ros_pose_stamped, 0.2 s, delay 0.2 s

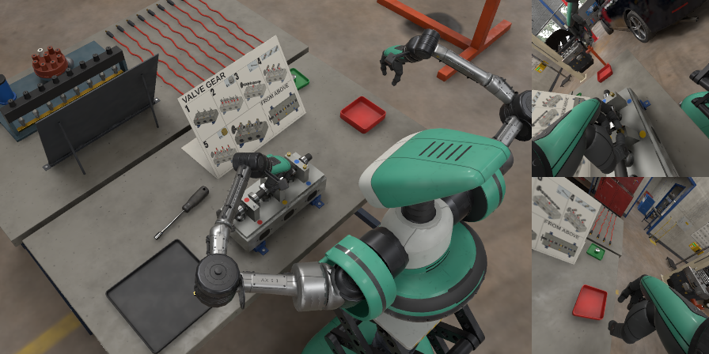R 472 -401 251, -1 0 -100, 97 -26 -1, 22, tips 15 21 124, 16 72 125, 6 44 74, -10 40 66, -21 39 60. L 431 90 153, -1 1 -100, -14 99 1, 0, tips 17 -35 105, 19 -55 107, 7 -44 64, -10 -41 57, -22 -41 52. Base. Camera -257 697 1404, 47 -38 -80, -65 -76 -2
right_pose: {position: {x: 0.4717, y: -0.4006, z: 0.2514}, orientation: {x: -0.793, y: -0.610, z: 0.002, w: 0.002}}
right_gripper: {position: 0.0223}
right_thumb: {thumb_x: 0.0152, thumb_y: 0.0207, thumb_z: 0.1243}
right_index: {index_x: 0.0156, index_y: 0.0724, index_z: 0.1251}
right_middle: {middle_x: 0.0061, middle_y: 0.0437, middle_z: 0.0740}
right_ring: {ring_x: -0.0096, ring_y: 0.0398, ring_z: 0.0663}
right_little: {little_x: -0.0208, little_y: 0.0390, little_z: 0.0600}
left_pose: {position: {x: 0.4310, y: 0.0900, z: 0.1525}, orientation: {x: 0.069, y: -0.998, z: -0.006, w: 0.005}}
left_gripper: {position: 0.0000}
left_thumb: {thumb_x: 0.0168, thumb_y: -0.0354, thumb_z: 0.1053}
left_index: {index_x: 0.0187, index_y: -0.0554, index_z: 0.1074}
left_middle: {middle_x: 0.0068, middle_y: -0.0437, middle_z: 0.0642}
left_ring: {ring_x: -0.0098, ring_y: -0.0408, ring_z: 0.0573}
left_little: {little_x: -0.0216, little_y: -0.0407, little_z: 0.0518}
base: {forward: 0.0000, left: 0.0000, turn_left: 0.000}

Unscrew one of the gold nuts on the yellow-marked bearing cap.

right_pose: {position: {x: 0.4717, y: -0.4003, z: 0.2514}, orientation: {x: -0.793, y: -0.610, z: 0.003, w: 0.002}}
right_thumb: {thumb_x: 0.0152, thumb_y: 0.0208, thumb_z: 0.1243}
right_index: {index_x: 0.0156, index_y: 0.0725, index_z: 0.1251}
right_ring: {ring_x: -0.0097, ring_y: 0.0397, ring_z: 0.0662}
right_little: {little_x: -0.0206, little_y: 0.0391, little_z: 0.0601}
left_pose: {position: {x: 0.4300, y: 0.0915, z: 0.1544}, orientation: {x: 0.439, y: -0.899, z: -0.003, w: 0.005}}
left_thumb: {thumb_x: 0.0188, thumb_y: -0.0413, thumb_z: 0.1024}
left_index: {index_x: 0.0197, index_y: -0.0491, index_z: 0.1041}
left_middle: {middle_x: 0.0068, middle_y: -0.0446, middle_z: 0.0631}
left_ring: {ring_x: -0.0098, ring_y: -0.0413, ring_z: 0.0568}
left_little: {little_x: -0.0212, little_y: -0.0407, little_z: 0.0517}
base: {forward: 0.0001, left: 0.0000, turn_left: 0.000}
